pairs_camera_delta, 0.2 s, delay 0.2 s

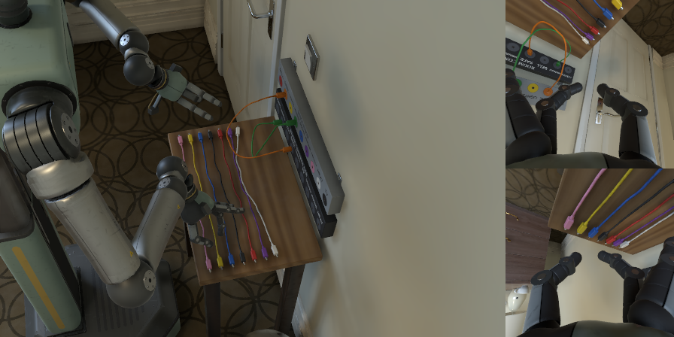R -103 183 1645, 41 75 51, 62 -64 45, 24, tips 0 -22 145, 23 102 129, 0 20 146, -23 101 131. L -170 -211 1735, 49 15 86, -69 -54 48, 22, tips 0 21 145, 23 -103 129, 0 -19 146, -23 -103 129. Base. Camera 1551, 4 -58 -82

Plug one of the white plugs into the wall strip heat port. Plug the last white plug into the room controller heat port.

R: position x=+69 y=+18 z=+60 rotation rx=-2.5 ry=+5.4 rz=+7.5 grip=+1 thumb thumb_x=+0 thumb_y=+1 thumb_z=+0 index index_x=+0 index_y=+0 index_z=+0 middle middle_x=+0 middle_y=+0 middle_z=+0 ring ring_x=+0 ring_y=+3 ring_z=-3 | L: position x=-42 y=+45 z=+46 rotation rx=-3.6 ry=-11.7 rz=-9.1 grip=+1 thumb thumb_x=+0 thumb_y=+1 thumb_z=-1 middle middle_x=+0 middle_y=+0 middle_z=-1 ring ring_x=+0 ring_y=+0 ring_z=+0 | base forward=+0 left=+0 turn_left=+0.0
